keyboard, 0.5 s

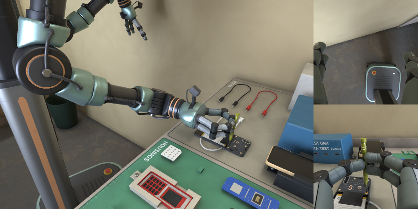R 200 318 426, 86 1 -51, -51 -2 -86, 0, tips 0 -10 130, 12 6 131, -12 7 131. L -97 238 1098, 31 93 20, 54 0 -84, 126, tips 0 75 145, 12 -74 147, -12 -74 147. Base. Camera 398, 0 51 86, 100 0 0

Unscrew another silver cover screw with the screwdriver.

R> f1 w1 q23
